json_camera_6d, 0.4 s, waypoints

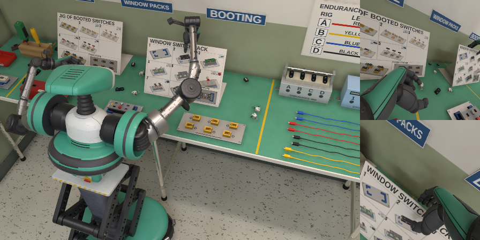R 33 -374 1781, -12 72 68, 15 -67 73, 54, tips 15 13 124, 21 81 126, 4 81 125, -13 82 121, -27 84 109. L -533 -266 1870, 81 55 21, -34 72 -61, 24, tips 15 -19 124, 15 -74 126, 6 -43 74, -10 -40 66, -22 -39 60. Base. Camera 1338, -6 -66 -75
{"right": {"position": [0.033, -0.374, 1.781], "rotation": [-0.982, -0.189, 0.027, 0.148, -0.668, 0.729], "gripper": 0.054, "thumb": [0.015, 0.013, 0.124], "index": [0.021, 0.081, 0.126], "middle": [0.004, 0.081, 0.125], "ring": [-0.013, 0.082, 0.121], "little": [-0.027, 0.084, 0.109]}, "left": {"position": [-0.533, -0.266, 1.870], "rotation": [0.484, -0.421, -0.767, -0.337, 0.719, -0.608], "gripper": 0.024, "thumb": [0.015, -0.019, 0.124], "index": [0.015, -0.074, 0.126], "middle": [0.006, -0.043, 0.074], "ring": [-0.010, -0.040, 0.066], "little": [-0.022, -0.039, 0.060]}, "base": [0.000, 0.000, 0.000]}

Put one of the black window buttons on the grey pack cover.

{"right": {"position": [0.032, -0.374, 1.781], "rotation": [-0.981, -0.190, 0.025, 0.148, -0.668, 0.730], "gripper": 0.045, "thumb": [0.015, 0.018, 0.124], "index": [0.021, 0.076, 0.125], "middle": [0.004, 0.076, 0.125], "ring": [-0.013, 0.077, 0.121], "little": [-0.027, 0.080, 0.109]}, "left": {"position": [-0.533, -0.266, 1.870], "rotation": [0.484, -0.422, -0.767, -0.337, 0.719, -0.608], "gripper": 0.024, "thumb": [0.015, -0.019, 0.125], "index": [0.015, -0.074, 0.126], "middle": [0.006, -0.044, 0.074], "ring": [-0.010, -0.040, 0.066], "little": [-0.021, -0.039, 0.059]}, "base": [0.000, 0.000, 0.000]}
